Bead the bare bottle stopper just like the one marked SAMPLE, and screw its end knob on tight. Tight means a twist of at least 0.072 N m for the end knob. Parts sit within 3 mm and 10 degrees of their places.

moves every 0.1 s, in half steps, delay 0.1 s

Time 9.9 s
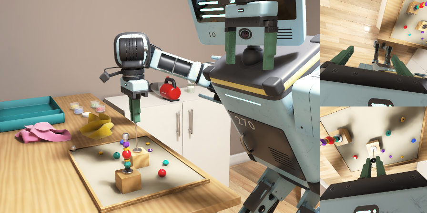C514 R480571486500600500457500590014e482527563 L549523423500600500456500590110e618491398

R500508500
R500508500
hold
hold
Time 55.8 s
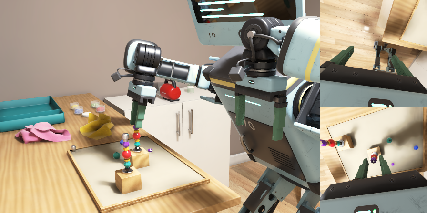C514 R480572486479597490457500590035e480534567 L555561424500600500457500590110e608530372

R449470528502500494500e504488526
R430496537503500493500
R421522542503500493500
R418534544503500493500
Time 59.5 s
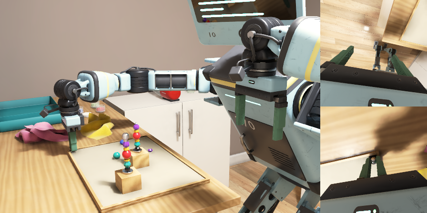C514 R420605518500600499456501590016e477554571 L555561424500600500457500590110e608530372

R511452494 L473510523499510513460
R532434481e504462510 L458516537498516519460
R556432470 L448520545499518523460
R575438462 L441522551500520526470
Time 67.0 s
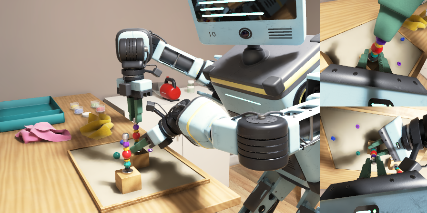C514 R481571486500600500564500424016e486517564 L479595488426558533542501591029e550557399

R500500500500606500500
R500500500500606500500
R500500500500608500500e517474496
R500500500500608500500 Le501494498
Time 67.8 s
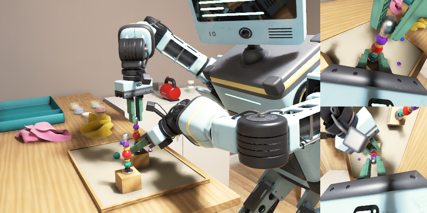C514 R481571486500600500414500448016e494505562 L479595488426558533542501591029e550556399

R500500500500562500500
R500500500500522500500
hold
R500500500500492500500
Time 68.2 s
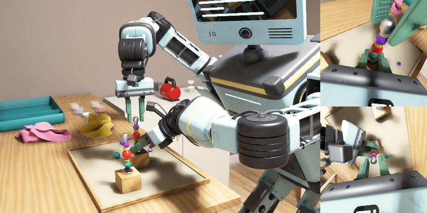C514 R481571486500600500403500475026e496502561 L479595488426558533542501591029e551556399

R500500500500452500500e467544512
R500500500500412500500e444580520
R497502501500394500500
R497500501500390500500
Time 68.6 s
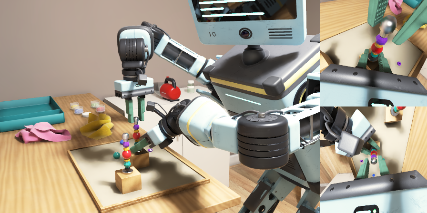C514 R480571486500600500431500427026e488513563 L479595488426558533542501591029e550556399

R500500500500390500500
R500500500500390500500
R500500500500392500500
R500500500500390500500
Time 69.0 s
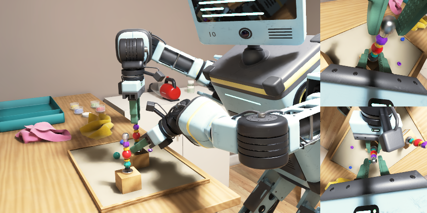C514 R481571486500600500497500400026e485518564 L479595488426558533542501591029e550556399

R500500500500390500500
R500500500500390500500e494514499
R500502500500392500500
R500500500500394500500e496510498
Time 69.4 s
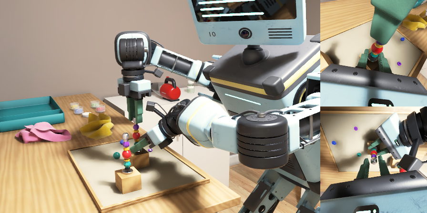C514 R480571486500600500578500438026e483524563 L479595488426558533542501591029e551556399

R500500500500394500500
R501500498500392500500e496512500
R500500500500390500500
R500500500500390500500
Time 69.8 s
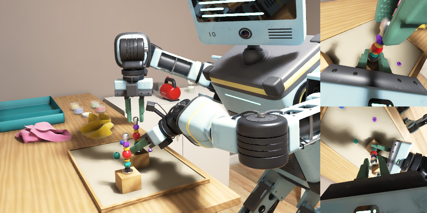C514 R481571486499600500599501515026e482527563 L479595488426558533542501591029e550556399

R500502500500390500500
R500500500500390500500e496514500
R500500500500390500500
R500500500500394500500
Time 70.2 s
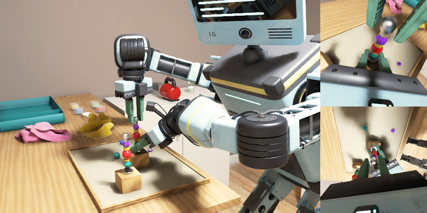C514 R481571486499600499556501583026e481530563 L479595488426558533542501591029e550556399

R500502500500418500500
R500500500500446500500
R500500500502460501500
R500500500502464501500
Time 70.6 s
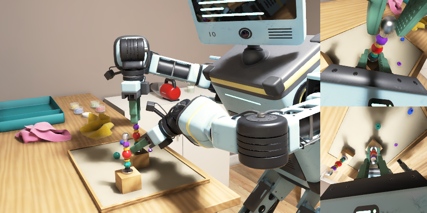C514 R480571486499600500511500599026e480533562 L479595488426558533542501591029e550556399

R500500500500464500500e500500500
R500500500500460500500
R500500500500436500500
R500500500500408500500
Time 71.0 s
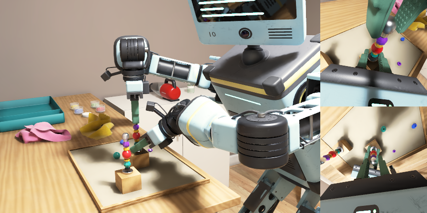C514 R480571486499600500474500597026e480534562 L479595488426558533542501591029e550556399

R500500500500394500500e497512497
R500500500500390500500
R500500500500390500500
R500500500502396501500e499506493
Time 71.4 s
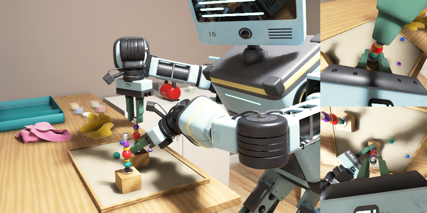C514 R480571486500600499412500548026e479538561 L479595488426558533542501591029e550556399

R500500500502432501500
R501500498500476500500
R500502500500496500500
hold
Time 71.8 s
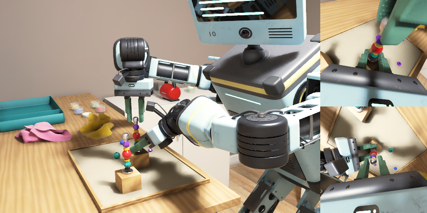C514 R480571486499600500402499519026e479538561 L479595488426558533542501591029e550556399

R500500500500500500473
hold
hold
hold
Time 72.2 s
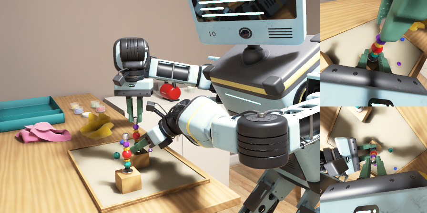C514 R480571486499600500402499519016e479538561 L479595488426558534542501591029e551556399

R500500500500506500500
R502500501500542500500e505478509
R500500500500584500500e508466512
R500500500500606500500
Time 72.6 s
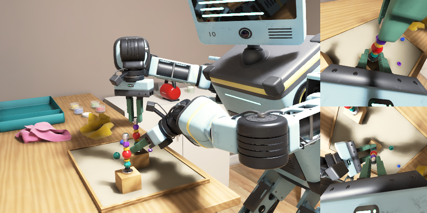C514 R481571486499600500413499549016e480534562 L479595488426558533542501591029e550556399

R500500500500610500500
R500500500498608499500e505482504
R500500500498610499500
R500500500500610500500
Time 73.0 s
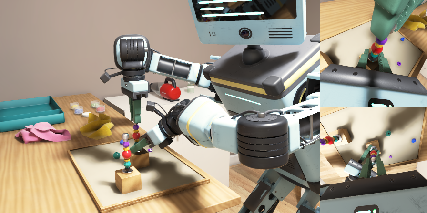C514 R481571486500600500478500597016e481530562 L479595488426558533542501591029e550556399

R500500500500610500500e506484502
R500500500499612502500
R500500500499610502500
R500500500500610500500e507480503
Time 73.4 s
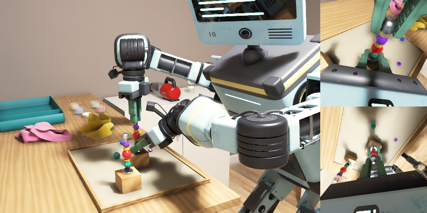C514 R481571486499600500548500587016e482528563 L479595488426558533542501591029e550556399

R500500500498608499500
R500500500499608502500
R500498500499608502500
R500500500500608500500
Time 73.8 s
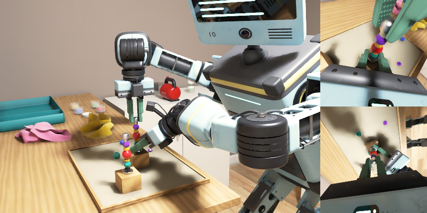C514 R481571486500600500599500514016e483523563 L479595488426558533542501591029e550556399

R500498500500608500500
R500498500500610500500
R500498500500610500500
R500498500500610500500e513474501
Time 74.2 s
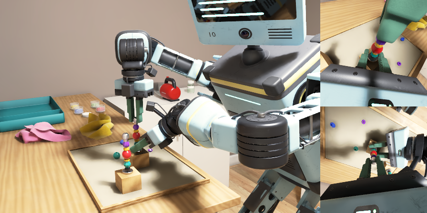C514 R481571486500600500578500437016e485520564 L479595488426558534542501591029e550556399

R500498500500610500500
R500498500500608500500
R500498500500610500500
R500498500500610500500e517470496
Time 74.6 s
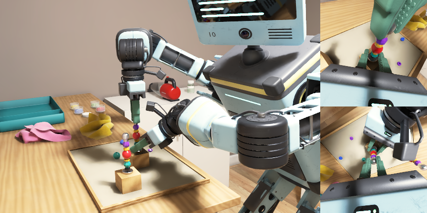C514 R481571486500600499506499400016e487515564 L479595488426558533542501591029e550556399

R500498500500610500500
R500498500500610500500
R500498500502608501500
R500498500500586500500
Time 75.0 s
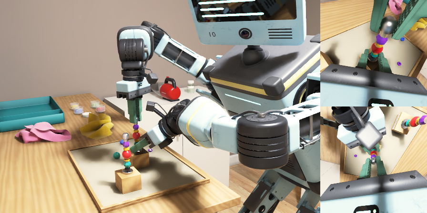C514 R481571486500600500431499428016e491509563 L479595488426558534542501591029e550556399

R500498500500556500500
R500498500500540500500e510484496
R500498500500536500500
R500498500500536500500
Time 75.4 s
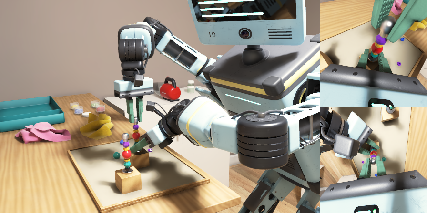C514 R481571486500600499409499458016e493506562 L479595488426558534542501591029e551556399

R500500500500536500510
R500498500500524500500
hold
hold
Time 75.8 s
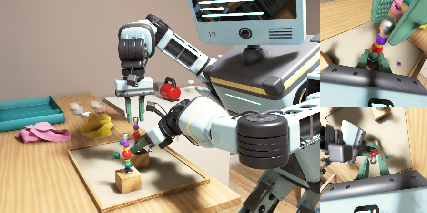C514 R481571486500600499403499474026e494504562 L479595488426558534542501591029e551556399

R500502500500496500500
R500502500500462500500e478530506
R500500500500420500500e467548510
R499500502500396500500
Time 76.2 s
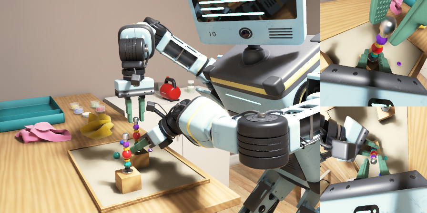C514 R481571486500600499415500447026e490510563 L479595488426558533542501591029e550556399

R499500502500390500500
R500500500502390501500
R500502500502392501500
R500500500500414500500
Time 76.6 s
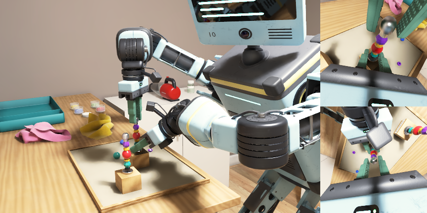C514 R481571486500600500481500402026e486516563 L479595488426558534542501591029e550556399

R500500500500444500500
R500500500500460500500
R500502500500464500500e499502502
R500500500500464500500
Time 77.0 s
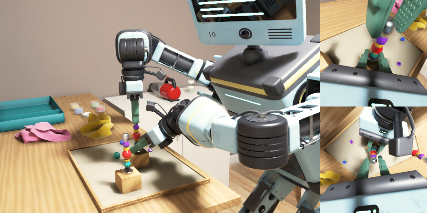C514 R481571486500600500518500402026e485519564 L479595488426558534542501591029e550556399

R501500498500462500500
R500500500500440500500
R500500500500410500500
R500500500500394500500e491518501
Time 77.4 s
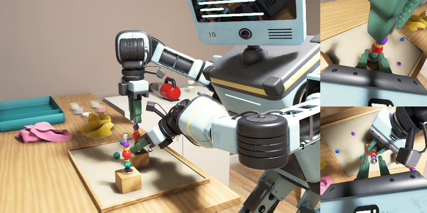C514 R481571486499600500561500420026e484521563 L479595488426558533542501591029e550556399

R500500500500390500500
R500500500500390500500
R500502500500390500500 L500500500
R500500500500388500500e494516498
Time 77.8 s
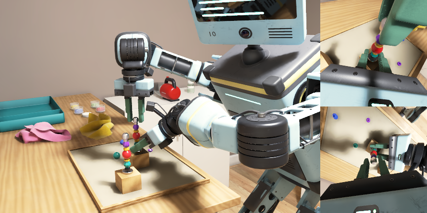C514 R481571486499600499600501491026e482526563 L479595488426558533542501591029e551556399

R500500500500390500500
R500500500500392500500
R500500500500390500500
R500500500502390501500e496512498
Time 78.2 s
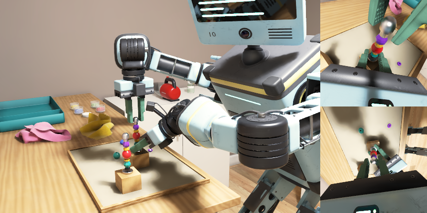C514 R481571486499600499573501568026e481530563 L479595488426558534542501591029e551556399

R500500500502390501500
R500500500500390500500
R500502500500390500500
R500502500500390500500e496514498
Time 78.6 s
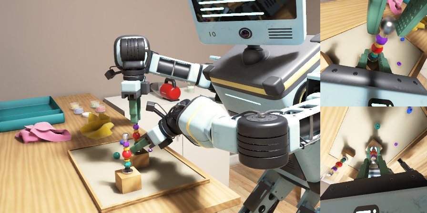C514 R481571486499600499499501600026e480534562 L479595488426558533542501591029e551556399

R500500500500392500500
R500500500502390501500
R500500500502390501500e498510495
R500500500500390500500
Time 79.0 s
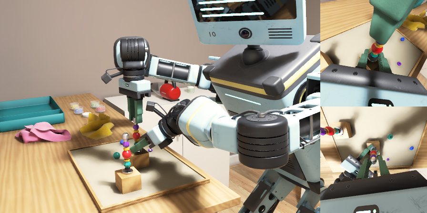C514 R481571486499600499425500567026e479536561 L479595488426558534542501591029e551556399

R500500500500394500500
R500500500502426501500
R500500500502470501500
hold
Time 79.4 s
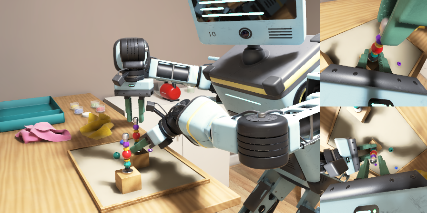C514 R481571486499600500402499519026e479538561 L479595488426558534542501591029e551556399

R500500500
R500500500500500500473
hold
hold
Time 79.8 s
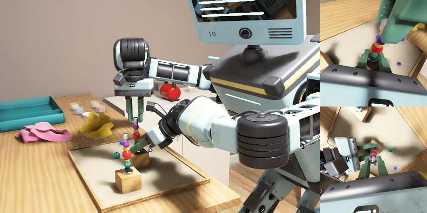C514 R481571486499600500402499519017e479538561 L479595488426558534542501591029e551556399

hold
R500500500500504500500
R500500500500538500500e506474507
R500500500498582499500e508464512
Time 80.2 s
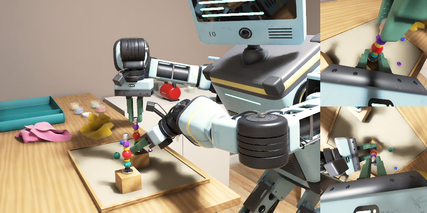C514 R481571486499600500405499530017e479536561 L479595488426558534542501591029e551556399

R500500500498604499500
R500500500500610500500e505482504
R500500500500610500500
R500500500500610500500e507478505
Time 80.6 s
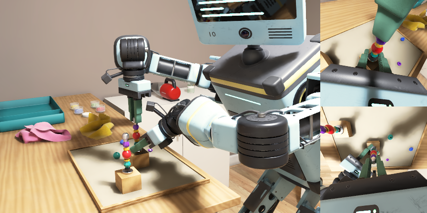C514 R481571486499600500456500590017e480532562 L479595488426558534542501591029e550556399

R500500500500610500500
R500500500500610500500
R500500500499610502500
R500500500499610502500e507482505
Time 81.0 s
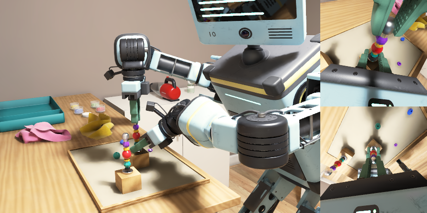C514 R481571486500600500537500593017e481528563 L479595488426558533542501591029e550556399

R500500500500610500500
R498500499500610500500e509476504
R500500500500608500500e505488504
R500500500499606502500
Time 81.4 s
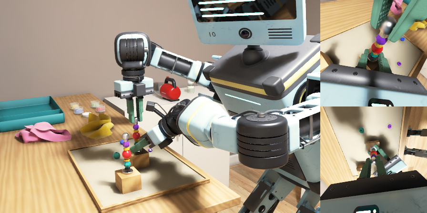C514 R481571486500600500593500536017e483524563 L479595488426558533542501591029e550556399

R499500502499606502500
R499500502500608500500
R499500502500610500500e510476502
R500500500500610500500
